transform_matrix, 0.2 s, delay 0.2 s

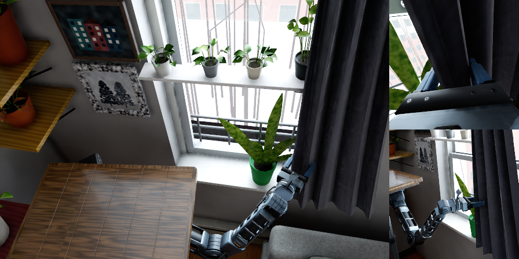R 488 -688 1205, 85 -52 0, -52 -85 1, 71. Camera -244 -445 2310, 62 14 -77, 10 -99 -10
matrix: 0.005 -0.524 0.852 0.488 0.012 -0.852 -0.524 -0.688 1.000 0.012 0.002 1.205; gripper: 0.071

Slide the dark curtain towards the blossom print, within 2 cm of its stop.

matrix: -0.007 -0.524 0.852 0.483 0.002 -0.852 -0.524 -0.736 1.000 -0.002 0.007 1.207; gripper: 0.051
